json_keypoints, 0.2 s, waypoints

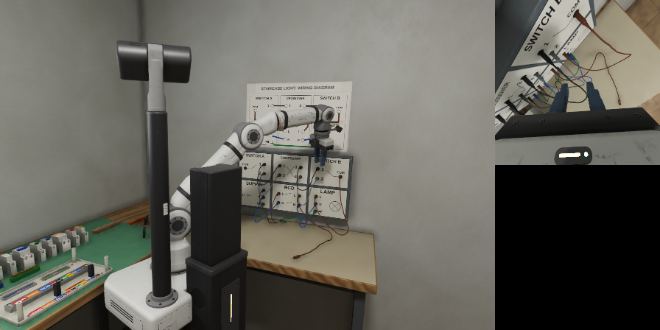R -180 -636 363, 12 -24 -96, -88 41 -22, 32. Base. Camera -730 605 556, 61 -78 -16, -79 -62 2
{"arm": {"points": [-195.2, -606.9, 479.0, -157.4, -646.4, 369.1, -203.0, -625.1, 357.9]}, "base": [0.0, 0.0, 0.000]}

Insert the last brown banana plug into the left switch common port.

{"arm": {"points": [-212.5, -583.9, 483.0, -180.0, -620.9, 370.6, -215.5, -585.1, 360.3]}, "base": [0.4, 0.0, 0.000]}
